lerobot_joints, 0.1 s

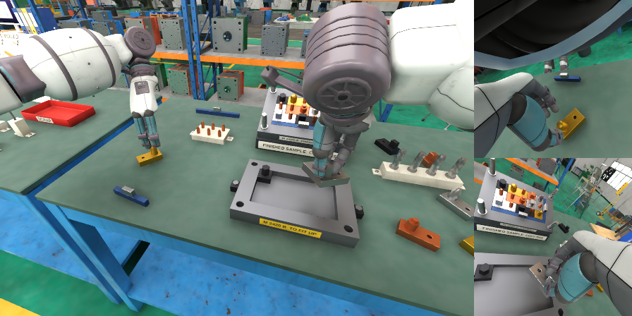R joints 147 34 -99 126 74 -101 120, 639 -53 140, 0 2 -100, 85 -52 -1, 10, tips 23 41 153, 34 70 154, 9 72 156. L joints 126 56 -87 75 122 -113 -117, 717 429 76, 0 -1 -100, 80 60 -1, 35, tips 21 -31 153, 34 -86 154, 9 -86 154. Torso joints 282. Base. Camera 261 25 424, 76 23 -61, 29 -96 0
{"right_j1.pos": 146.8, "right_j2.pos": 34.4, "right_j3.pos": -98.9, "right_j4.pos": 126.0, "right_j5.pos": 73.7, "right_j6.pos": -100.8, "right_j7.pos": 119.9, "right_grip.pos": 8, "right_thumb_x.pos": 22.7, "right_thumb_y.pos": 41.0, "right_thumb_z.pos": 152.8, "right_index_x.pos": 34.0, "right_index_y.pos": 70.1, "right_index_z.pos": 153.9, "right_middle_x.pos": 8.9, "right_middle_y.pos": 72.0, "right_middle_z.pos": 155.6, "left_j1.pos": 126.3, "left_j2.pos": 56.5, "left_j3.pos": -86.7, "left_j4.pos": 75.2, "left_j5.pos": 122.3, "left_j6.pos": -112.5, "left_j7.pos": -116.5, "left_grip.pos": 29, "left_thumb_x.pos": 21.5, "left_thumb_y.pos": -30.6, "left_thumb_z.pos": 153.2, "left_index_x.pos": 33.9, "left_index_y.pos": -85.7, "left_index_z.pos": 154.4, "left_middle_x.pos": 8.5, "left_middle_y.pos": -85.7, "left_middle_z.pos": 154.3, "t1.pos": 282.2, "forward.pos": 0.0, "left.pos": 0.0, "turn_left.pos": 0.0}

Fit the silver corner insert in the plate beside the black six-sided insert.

{"right_j1.pos": 149.4, "right_j2.pos": 23.7, "right_j3.pos": -101.5, "right_j4.pos": 119.5, "right_j5.pos": 82.8, "right_j6.pos": -105.6, "right_j7.pos": 136.9, "right_grip.pos": 0, "right_thumb_x.pos": 21.2, "right_thumb_y.pos": 66.0, "right_thumb_z.pos": 143.8, "right_index_x.pos": 31.9, "right_index_y.pos": 61.3, "right_index_z.pos": 150.6, "right_middle_x.pos": 7.4, "right_middle_y.pos": 53.1, "right_middle_z.pos": 145.6, "left_j1.pos": 126.2, "left_j2.pos": 56.5, "left_j3.pos": -86.7, "left_j4.pos": 75.2, "left_j5.pos": 122.3, "left_j6.pos": -112.5, "left_j7.pos": -116.6, "left_grip.pos": 29, "left_thumb_x.pos": 21.8, "left_thumb_y.pos": -30.3, "left_thumb_z.pos": 153.2, "left_index_x.pos": 33.9, "left_index_y.pos": -85.7, "left_index_z.pos": 154.4, "left_middle_x.pos": 8.5, "left_middle_y.pos": -85.7, "left_middle_z.pos": 154.3, "t1.pos": 282.9, "forward.pos": 0.0, "left.pos": 0.0, "turn_left.pos": 0.0}
